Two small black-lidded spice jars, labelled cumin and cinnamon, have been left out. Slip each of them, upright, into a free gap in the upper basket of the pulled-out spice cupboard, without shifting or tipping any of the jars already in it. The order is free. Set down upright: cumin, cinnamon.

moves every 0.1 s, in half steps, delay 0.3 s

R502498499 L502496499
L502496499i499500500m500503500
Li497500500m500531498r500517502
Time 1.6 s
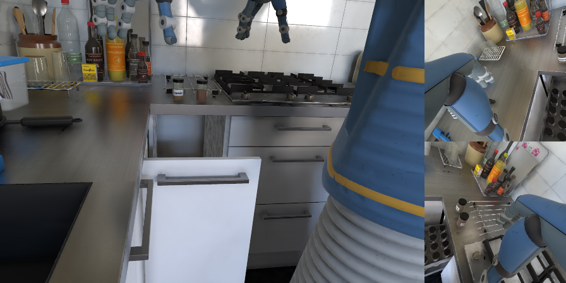C522 R545504531500600500419500559154t526483696i537667699m507668700r478668694e667388547 L457505436500600500581500441154t527517696i537333698m507332700r478331694e496389317

Li493500499m501569477r500566490
R503496498 Li492500499m503584440r502593454
Li493500499m503559434r504576417
Lm502524455r504533428
Li499500500m501506483
Lm500502490r500500490
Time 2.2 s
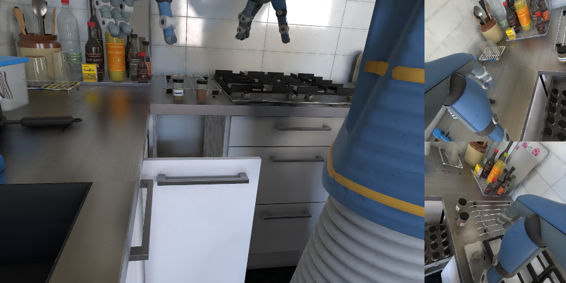C522 R545504531500600500419500559154t526483696i537667699m507668700r478668694e667388546 L457505437500600500581500441113t527517696i528333698m510424643r480430644e496389317

Lm500500493
hold
hold
hold
hold
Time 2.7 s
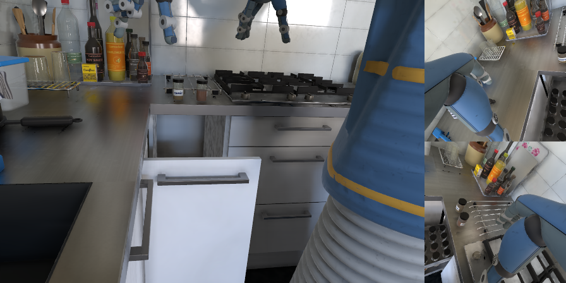C522 R545504531500600500419500559154t526483696i537667699m507668700r478668694e667388546 L457505437500600500581500441110t527518696i527333697m510430620r482436607e496389317

R504498500 L505498502t500499500i500504501
R512498509 L511504519499504503500t500491502i500517502
R523498521 L522510543498508504500t500486502i500519502
R542496541 L536520581493514508500t500486501i500514500
R560498558 L550530612493520511500i500512500e483486645
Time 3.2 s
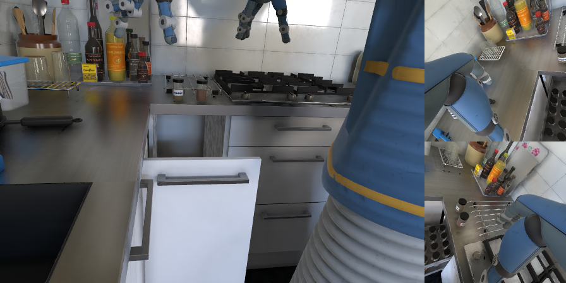C522 R546504531500600500419500559154t526483696i537667699m507668700r478668694e667388547 L457505437500600500581500441108t527517696i527337698m510430620r482436607e496388318

R575498575 L561536636492524514500i500513500e485492669
R582500580 L565540643492526514500i500513500e491504675
R580496576 L566540644493526516500t500497498i500512500e501510676
R573496569e591574515 L565540643493526516500t500489500i500512500e507520671
R555494552e565576518 L562540642494528515500t500487500i500511500
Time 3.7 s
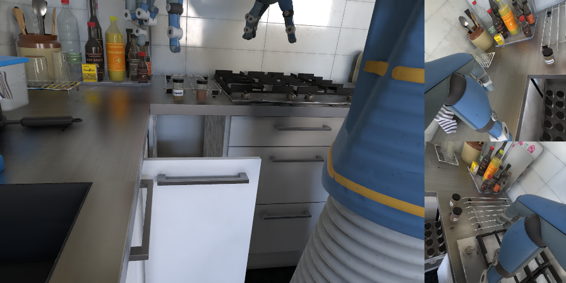C522 R556504542500600500419500558154t526483696i537667699m507668700r478668694e687399551 L465511457493600494573501431078t527500699i527364700m510430620r482436607e495385348

R539496536e540570521 L561540640496528514500t500488500i500505500
R521498516e514544517 L558544639496528514500t500489500i500503500
R509496504 L560544638496526514500t500488500
L560546638496528514500t500488500i499502500
L561546636496528514500t500497500i499500500
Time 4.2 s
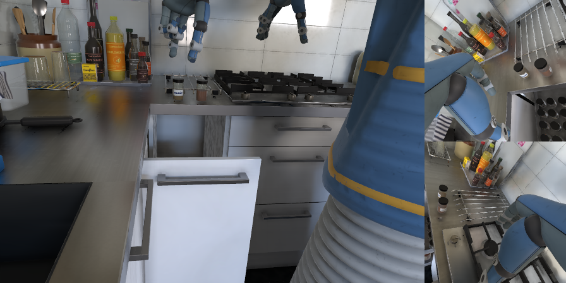C522 R569504555499600499419500558154t526483696i537667698m507668700r478668694e705417555 L479521489481597488557501418056t527486698i527378700m510430620r482436607e499390384

R502496496 L556544623499526514500t500496499i500508499m500500498r500500498e538566621
L548540606501522513500t500498500i500501500m501500500r500499500e535566602
L534532577501516511500i500501500r500500501e524556574
L522522552504512507500t500488499i500508499m500500498r500500498
L510510526t500497500i500499500m499500500r500501500
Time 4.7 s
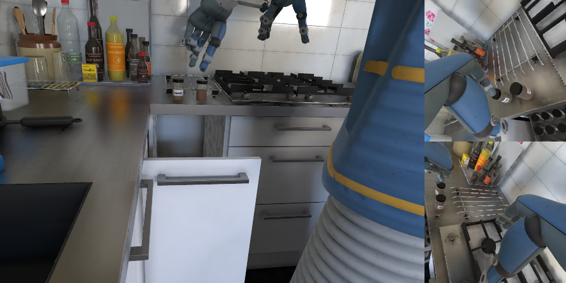C522 R570504556500600500419500559154t526483696i537667698m507668700r478668694e704416555 L492533522469594485539499408041t527474698i527383699m511430619r482435606e510401413

L502500508505504502500
Lr500500502
L500496496
hold
Li499500500
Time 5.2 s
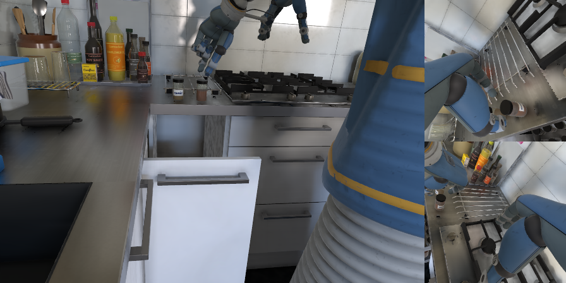C522 R570504556500600500419500559154t526483696i537667698m507668700r478668694e704416555 L495536529465593487534500406038t527469698i527381700m510430619r482436606e512405419

hold
R502494495 L499496494
R502492495 L498494492
hold
R502494495
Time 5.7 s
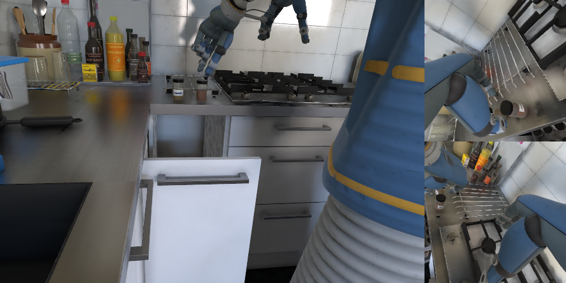C522 R570504556500600500419500559154t526483696i537667698m507668700r478668694e704417555 L495536529465593488534501406039t527470698i527380700m510430619r482436607e512405419

hold
hold
L501512497
L499528498
L498542497
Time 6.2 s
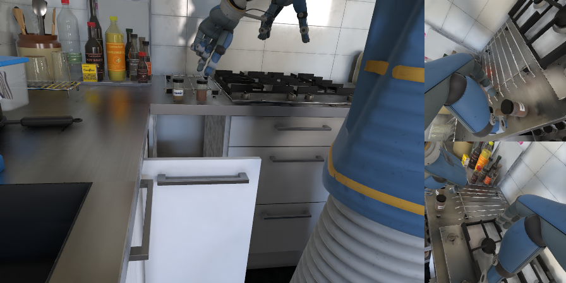C522 R570504556500600500419500559154t526483696i537667698m507668700r478668694e705416555 L494536529465593488534501406039t527470698i527380700m510430619r482436607e512405418

L498544497
L500536496
L502526496
L502512496
hold
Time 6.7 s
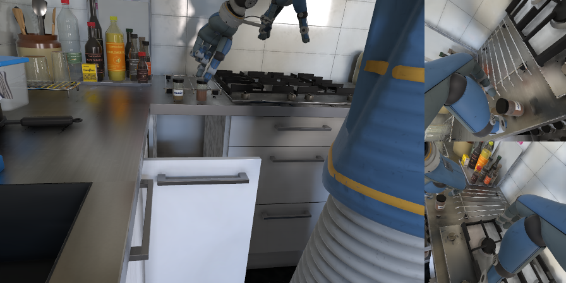C522 R570504556500600500419500559154t526483696i537667698m507668700r478668694e705416555 L494544529465593488534500406039t527470698i527380700m510430619r482436607e511410422

hold
Lt500493500i500504500
hold
Lt499493500i500504500
Lt499494500i500504500
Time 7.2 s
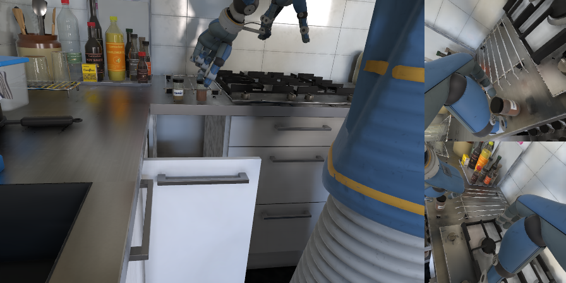C522 R570504556500600500419500559154t526483696i537667698m507668700r478668694e705416555 L494546529465593488534501406039t527470698i527380700m510430619r482436607e511411422

Lt500495500i500505500
Lt500495500i500505500
Lt500496500i499500500
Lt500497499i500504499r500500499
Lt501493498i501508498m501500496r500500495
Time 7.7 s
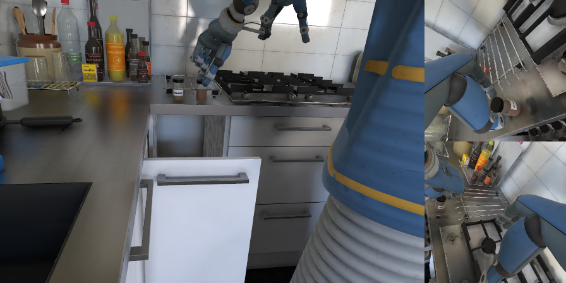C522 R570504556500600500419500559154t526483696i537667698m507668700r478668694e705416555 L494546529465593488534501406026t526460698i527385700m510430619r482436607e511411422

Lt501490498i501513498m501501495
Lt501490498i501511498m500501495r500500495
Lm500500495r500500495
Lt501489498m500500495
Lm500500495r500499496
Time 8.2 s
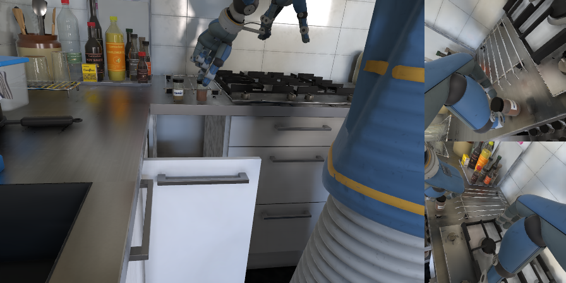C522 R570504556500600500419500559154t526483696i537667698m507668700r478668694e705416555 L494546529465593488534501406024t526458698i527387699m511431615r482435602e511411422

Lm500500495r500499496
Lm500500495r500499496
L501494497m500500495r500499496
L502482495
L504468486m500498498r500498497e498492492
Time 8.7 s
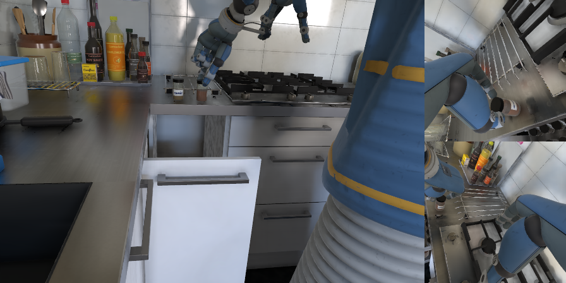C522 R570504556500600500419500559154t526483696i537667698m507668700r478668694e705416555 L494546529465593488534501406024t526458698i527388699m511431606r482434595e511411422

L513458458500492500500e501474481
L525458426500484500500m500498499r500498498e506460474
L537474391500472500500e515456478
L543494370497464499500e520462486
L547526361497456499500e524482505
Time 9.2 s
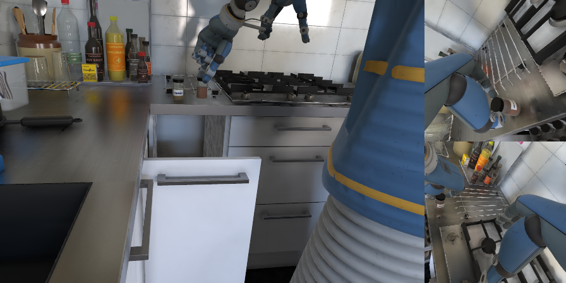C522 R570504556500600500419500559154t526483696i537667698m507668700r478668694e705417555 L496540523465593488538502407025t526458698i527388699m511429602r481432590e512405418

L546550361495454498500e524502523
L542576371493454499500e522528543
L539594382493454499500e518550556
L535608391493454499500e512572567
L534618398493452499500e511588572
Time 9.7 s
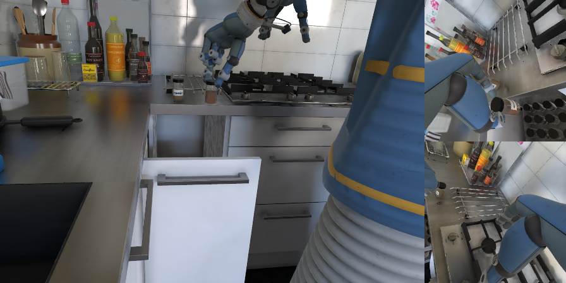C522 R570504556500600500419500559154t526483696i537667698m507668700r478668694e705416555 L505544497471594481561503421025t526458698i527388699m511428602r481431590e516399417

L531622404496454500500e508600571
L532624406496454500500e504610569
L531626404496454500500e501616562
L532624406497456499500e497618552
L528626408498456501500e495624544
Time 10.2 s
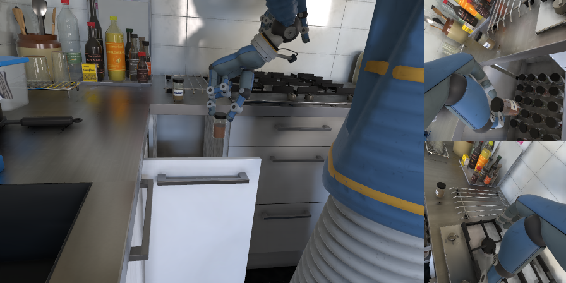C522 R570504556500600500419500559154t526483696i537667698m507668700r478668694e704416555 L513569474480593471585501447025t526458698i527388699m511428602r481431590e517416430

L526624412498460501500e489630534
L523616423498474501500e462640510
L521602435e435648482
L512578452e431628468
L507556468e445598467
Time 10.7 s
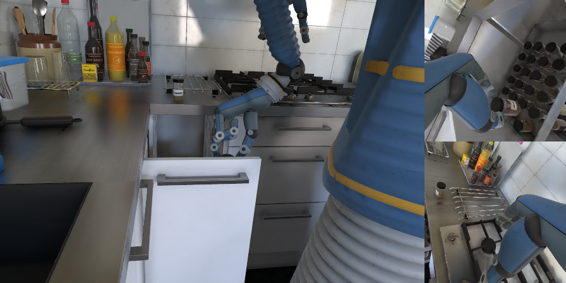C522 R570504556500600500419500559154t526483696i537667698m507668700r478668694e705416555 L520598454491593465598501478025t526458698i527388699m511428602r481431590e515443439

L504528482502500499500e465558474
Le483526487
L501500497
R501496497
hold
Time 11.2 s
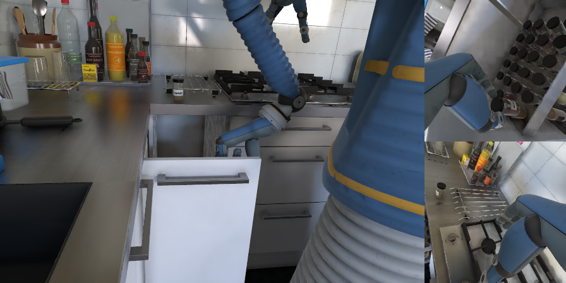C522 R570504556500600500419500559154t526483696i537667698m507668700r478668694e705417555 L522612446492593464598501480025t526458698i527388699m511428602r481431590e504463433

hold
L502506495e492514493
L502516492e486534487
L503528489e480550481
L501532490e484548484
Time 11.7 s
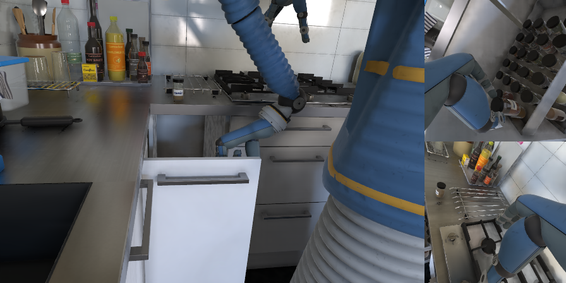C522 R570504556500600500419500559154t526483696i537667698m507668700r478668694e704416555 L522613446492593464598501481025t526458698i527388699m511428602r481431590e504463433

L500534491e492540491
L499534494502502499500e501534497
L496534498e505528502
L499534498e504530500
L501534497
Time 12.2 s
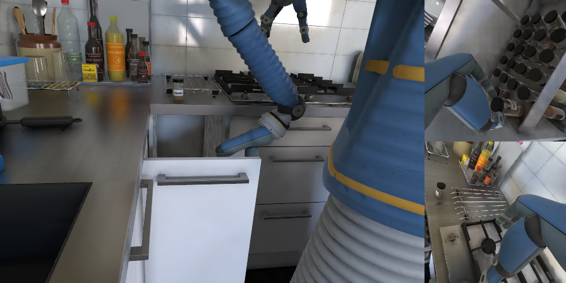C522 R570504556500600500419500559154t526483696i537667698m507668700r478668694e705417555 L522619445492593464598501481025t526458698i527388699m511428602r481431590e501473430

L501532497
L503534498
L503532501
L502534499
L501534497e504536495
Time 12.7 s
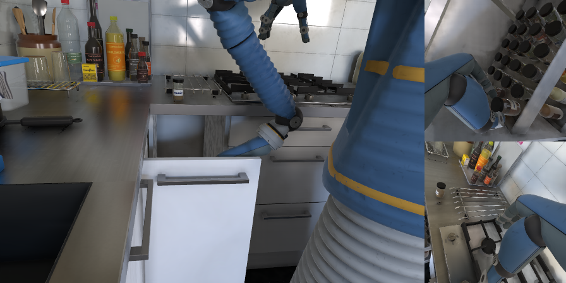C522 R570504556500600500419500559154t526483696i537667698m507668700r478668694e705416555 L522628444493593464598500480025t526458698i527388699m511428602r481431590e503479430

L501534497e496546484
L502532496e487554473
L501524497e489546476
L501518497
hold
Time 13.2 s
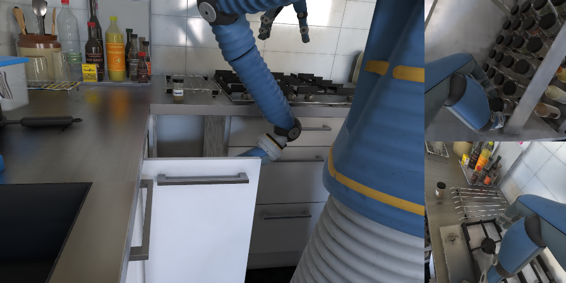C522 R570504556500600500419500559154t526483696i537667698m507668700r478668694e705416555 L522637445492593464598500480025t526458698i527388699m511428602r481431590e503488429

L500502500
hold
hold
hold
L501500497t501494499i501505499
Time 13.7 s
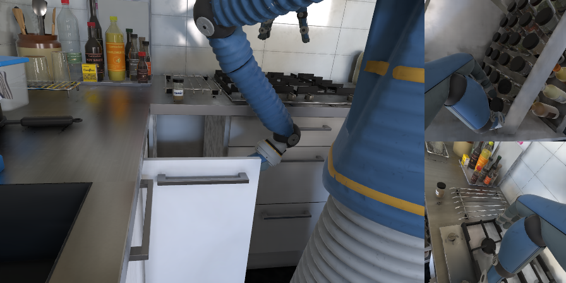C522 R570504556500600500419500559154t526483696i537667698m507668700r478668694e705417555 L522639445492593464598501480025t525458698i527387699m511428602r481431590e503492427

Lt501500500i500500501
Lt500502500i500499500
Lt501503500i500498500
Lt500502500i500498499
hold
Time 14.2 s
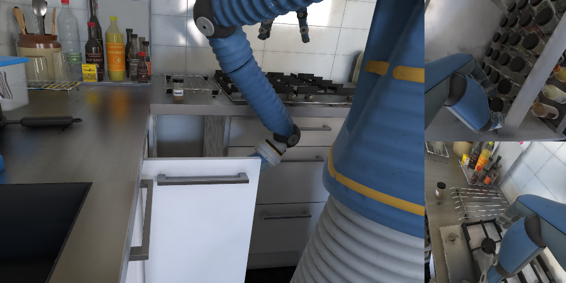C522 R570504556500600500419500559154t526483696i537667698m507668700r478668694e704416555 L522639445492593464598500480026t525459698i527386700m511428602r481431590e503492427

Lt500503500i500499500m500501503r500501502
Lt501504500i500501500m500501509r500502508
Li500501501m500500509r500504510
Lm500500510r500503511
Lm500501508r500501508
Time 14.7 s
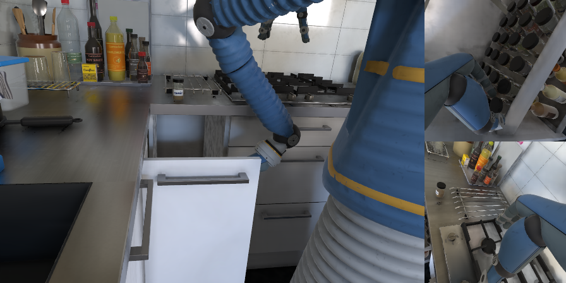C522 R570504556500600500419500559154t526483696i537667698m507668700r478668694e705416555 L522640445492593464598500480031t525463698i527384699m511429604r481432591e503492427

Lr500500505
Lm499500504r500500503
hold
L501490497
L501478497
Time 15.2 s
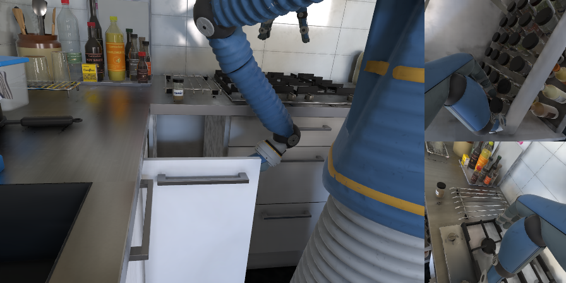C522 R570504556500600500419500559154t526483696i537667698m507668700r478668694e705416555 L522640445492593464598500480032t526465698i527384700m511431618r482435605e503492427

L500458500
L500436500
L499410507e478432498
L496384518m500500501e478416498
L492368530496504500500e482398501
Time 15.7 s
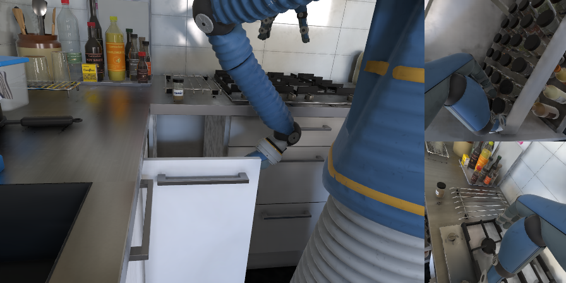C522 R570504556500600500419500559154t526483696i537667698m507668700r478668694e704416555 L522635445492593465598501480032t526465698i527384700m510430619r482435606e501487427

Re495500503 L487358537495510503500e490386503
Re495500503 L480358546493520504500e497382502
L469362554491530505500e503378501
L456370560491536508500e503382494
L442376565491538508500e504386486
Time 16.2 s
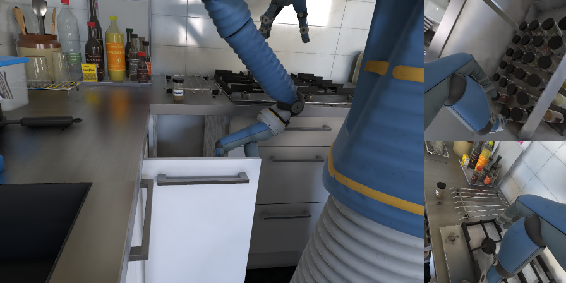C522 R570504556500600500419500559154t526483696i537667698m507668700r478668694e704416555 L520606452489593465597502474032t526465698i527384700m510431619r482435606e497464427

L436382566491540508500e501392477
L429384570493540508500e499394470
L429386570493540508500e498400464
L430386567495540507500e500406459
L430386567495540507500e499412454
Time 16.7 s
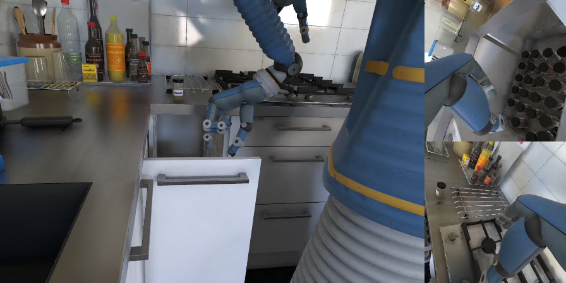C522 R570504556500600500419500559154t526483696i537667698m507668700r478668694e704416555 L507579466473589464584503447032t526465698i527384700m510431619r482435606e498438423

L430386567496540509500e497418451
L430390574496540509500
L431396581496540509500
L433408593496540509500
L438422606497540506500e503478485
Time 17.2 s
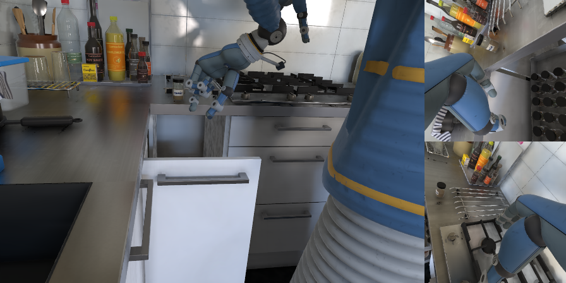C522 R570504556500600500419500559154t526483696i537667698m507668700r478668694e705417555 L490554483458585469563504423032t526465698i527384700m510431619r482435606e497417413

L445440618497540506500e501500502
L452456626498540508500e504518519
L461472626499538507500e506530531
L471486615500534509500e507540537
L481496591501528506500
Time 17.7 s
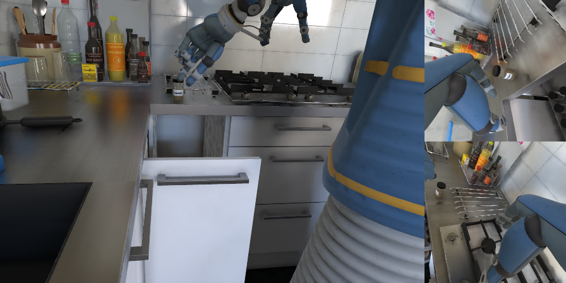C522 R570504556500600500419500559154t526483696i537667698m507668700r478668694e705416555 L477539505447582477540501408032t526465698i527384700m510431619r482435606e499410410

L489500566505522504500
L494502538506516503500
L498502517
L499500503
hold
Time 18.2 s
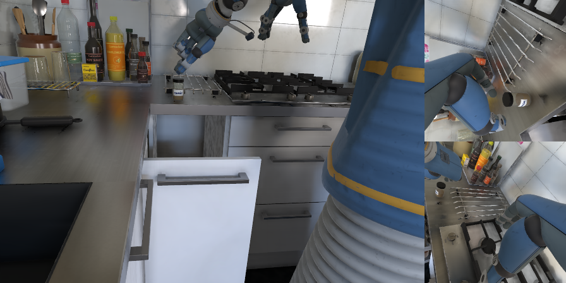C522 R570504556500600500419500559154t526483696i537667698m507668700r478668694e705417555 L471537528440579486520498402032t526465698i527384700m510431619r482435606e502415416

hold
hold
hold
L501514497t500504500i499497499
L501528497t500505500i499496499
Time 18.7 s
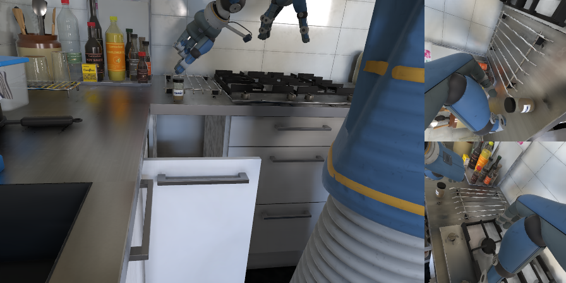C522 R570504556500600500419500559154t526483696i537667698m507668700r478668694e705417555 L471537529439579490517501401032t526465698i527384700m510431619r482435606e501416416

L501542497i499496500
L501544497
L501536497
L502524496
L502512495
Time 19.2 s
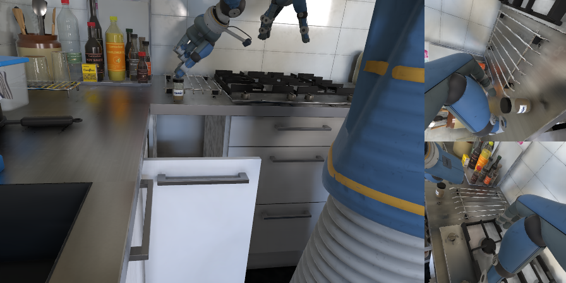C522 R570504556500600500419500559154t526483696i537667698m507668700r478668694e705417555 L471542530439579490517500401039t526470698i527380700m510430619r482435606e501420418

hold
hold
hold
Lt500494500i500505500
hold
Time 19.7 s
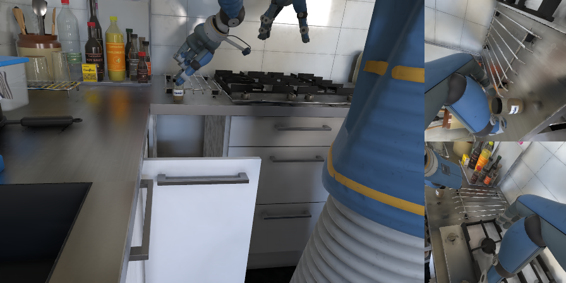C522 R570504556500600500419500559154t526483696i537667698m507668700r478668694e705417555 L471547530439579490517501401039t526470698i526380700m510430619r482435606e500423419

Lt500494500i500506500
Lt500494500i500506500
Lt500495500i500506500
Lt500495500i500506500
Lt501500500i500502500
